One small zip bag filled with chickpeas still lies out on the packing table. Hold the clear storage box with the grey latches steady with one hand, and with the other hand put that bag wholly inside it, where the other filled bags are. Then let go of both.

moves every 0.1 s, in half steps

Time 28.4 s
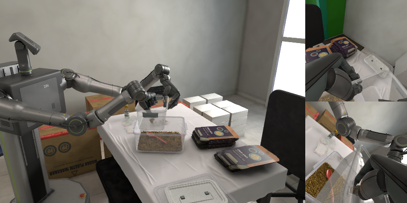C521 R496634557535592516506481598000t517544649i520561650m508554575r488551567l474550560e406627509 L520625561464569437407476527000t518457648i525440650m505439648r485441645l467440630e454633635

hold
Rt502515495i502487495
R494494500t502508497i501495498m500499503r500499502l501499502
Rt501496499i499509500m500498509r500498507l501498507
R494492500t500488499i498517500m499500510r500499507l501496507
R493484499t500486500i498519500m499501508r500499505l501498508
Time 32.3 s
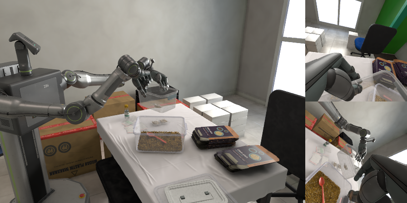C521 R488602554535592516506480598016t518532648i518580649m507552588r488548578l475546571e409609504 L520625638526569433420476445000t518457648i526440649m505439648r485441645l467440630e424626705

L493496589500450500500
L490500589500450500500
L491502588500450500500
L490506587500450500500
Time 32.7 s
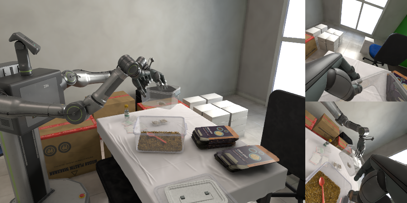C521 R488602554535592516506480598016t518532648i518580649m507552588r488548578l475546571e409609503 L520626656546569444442476422000t518457648i526440649m505439648r485441645l467440630e418621712

L490510587500450500500
L487514587500450500500
L485520585500450500500
L484526584500448500500
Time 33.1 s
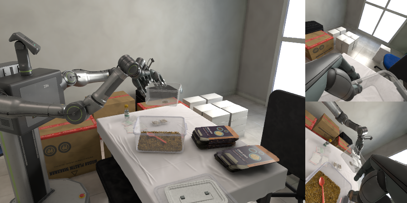C521 R488602554535592516506480598016t518532648i518580649m507552588r488548578l475546571e409609503 L520628669559569457463476410000t518457648i526440649m505439648r485441645l467440630e415619715

L484532584501448501500
L484540581501448501500
L482546580499450501500
L481556578500450500500
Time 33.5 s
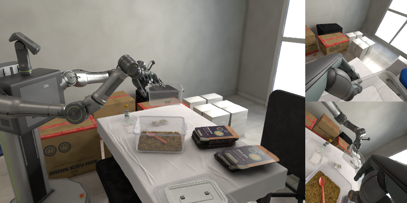C521 R488602554535592516506480598016t518532648i518580649m507552588r488548578l475546571e409609503 L518634684568569476490476403000t518457648i526440649m505439648r485441645l467440630e413623715

L478562578500450500500
L477570577500448500500
L475578578500448500500
L474584583500448500500
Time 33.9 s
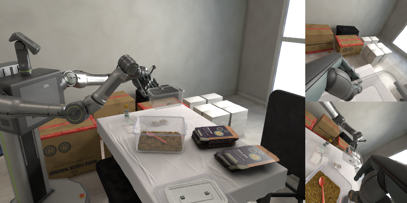C521 R488602554535592516506481598016t518532648i518580649m507552588r488548578l475546571e409609503 L515646700572569499521476405000t518457648i526440649m505439648r485441645l467440630e412631714

L473590584500452500500
L477592571500460500500
L482588554500470500500
L488572530
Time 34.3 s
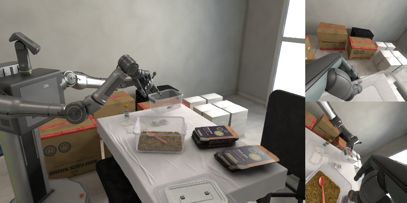C521 R488602554535592516506481598016t518532648i518580649m507552588r488548578l475546571e409609503 L512661713570569516544476413000t518457648i526440649m505439648r485441645l467440630e410640712

L493554513500492500500
L494538503t502479492m500503498r501505498
L496528499
L496518499
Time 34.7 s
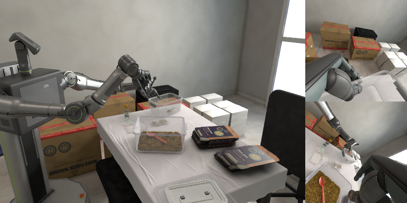C521 R488602554535592516506481598016t518532648i518580649m507552588r488548578l475546571e409609503 L511670715570569519547477415000t518457648i526440649m505440647r485441645l467440630e409645710

hold
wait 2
Lt501486496i498508497m500501499r501503499
L499496499t500497499i500502499m500501500r500501500
L497494500t500501500i500499500m500499500r500499500
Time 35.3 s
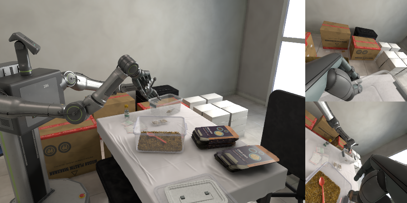C521 R488602554535592516506481598016t518532648i518580649m507552588r488548578l475546571e409609503 L511671715570569519547476415000t518457648i525440650m505439647r485442645l467440630e409646710

Ll500499500
L497492500t500500499i500499500m500498500r500498500l500498500
L497490500t500500499i500499500
L496480499t500503500i500496500m500496500r500496500l500496500
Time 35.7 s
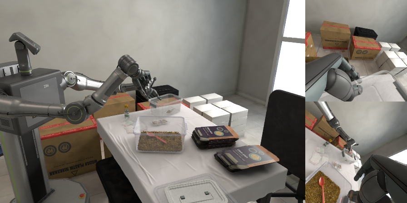C521 R488602554535592516506481598016t518532648i518580649m507552588r488548578l475546571e409609503 L511671715570569519547476415004t518459648i526438650m505438647r485440645l467438630e409646710

L494468500t500507500i500486501m500491501r500491500l500493500
L494448500t500510500i500485499m500487501r500485500l501489500
L493430504t500511500i500480500m500486502r501489499l500484500
L492404506t500511500i499485498m500487501r500486500l500483500
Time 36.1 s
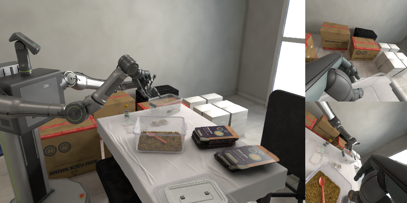C521 R488602554535592516506481598016t518532648i518580649m507552588r488548578l475546571e409609503 L511664716570569519547476415027t518469648i526423649m505425648r485427644l467427630e410641712

L490390507t500511501i499489500m500487501r500488500
L492394506t500509500i499494500m500489500r500487501l500487500
L493416504t500505500r500490500l500491500
L494450503t500501500r500494500l500493500
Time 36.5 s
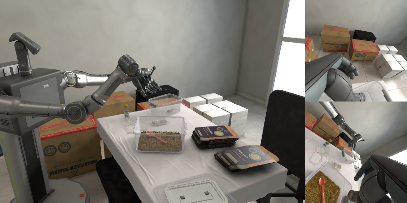C521 R488602554535592516506481598016t518532648i518580649m507552588r488548578l475546571e409609503 L510650717570569519547476415050t518479648i525411649m504412649r485414645l467412630e411629715

L496474502t500499500
L497490500
hold
hold
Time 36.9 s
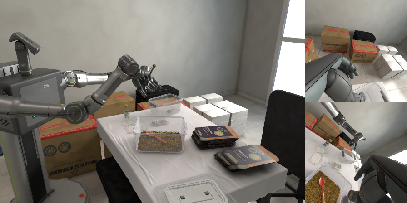C521 R488602554535592516506481598016t518532648i518580649m507552588r488548578l475546571e409609503 L510645717570569519547476415050t518479648i525411649m504410649r485410645l467407630e411627716

hold
hold
hold
hold
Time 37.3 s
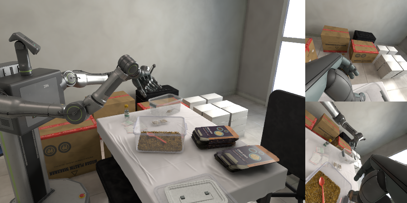C521 R488602554535592516506481598016t518532648i518580649m507552588r488548578l475546571e409609503 L510645717570569519547476415050t518479648i525411649m504410649r485410645l467407630e411627716

hold
hold
hold
hold
